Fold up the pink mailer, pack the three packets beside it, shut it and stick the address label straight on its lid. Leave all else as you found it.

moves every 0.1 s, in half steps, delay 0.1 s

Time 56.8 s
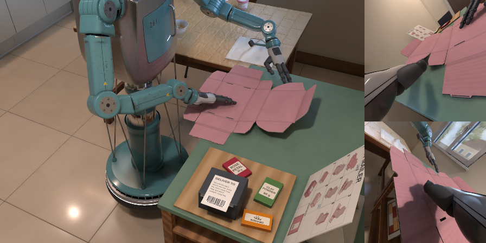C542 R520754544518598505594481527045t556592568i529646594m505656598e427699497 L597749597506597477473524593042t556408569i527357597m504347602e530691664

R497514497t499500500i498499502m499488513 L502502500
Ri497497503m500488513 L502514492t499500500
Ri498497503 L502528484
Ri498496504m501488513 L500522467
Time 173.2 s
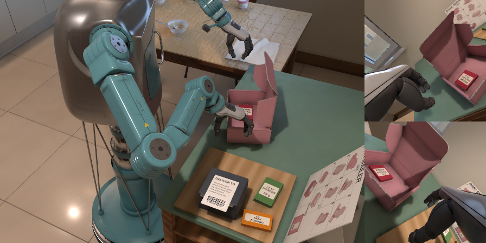C542 R533716475502600500600498508079t515500625i521594625m504594626e473670408 L548698565507600498404507527022t516472624i521434625m505435625e500661643

R513492429500464500500
R513494429500464500500
R515494429500464500500
R512494431500464500500
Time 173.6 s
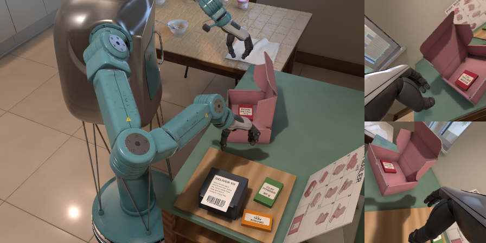C542 R536714460502600500594498534079t515500625i521594625m504594626e463657399 L548698565507600498404507527022t516472624i521434625m505435625e500661643

R512494431502464500500
R515496429500462500500
R515498429500462500500
R512500431500462500500
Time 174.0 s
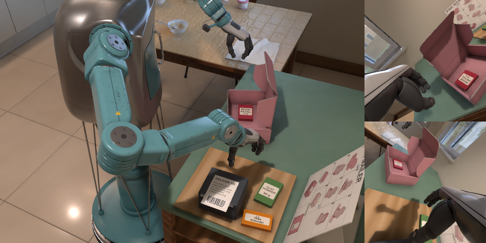C542 R539713445501600501581498558079t515500625i521594625m504594626e459649396 L548698565507600499404507527022t516472624i521434625m505435625e500661643

R512502431500462500500
R512508431500462500500
R514514431500464500500
R514520431500464500500
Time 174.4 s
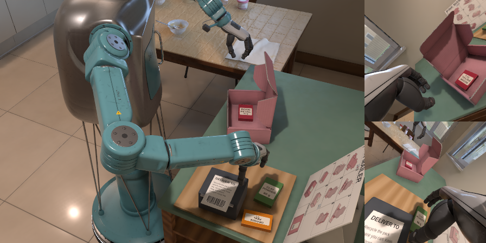C542 R542714428501600502560498580079t515500625i521594625m504594626e462651397 L548698565507600499404507527022t516472624i521434625m505435625e501661643

R514520431498462500500
R512520431498462500500
R513520435498466500500
R507514461498478501500
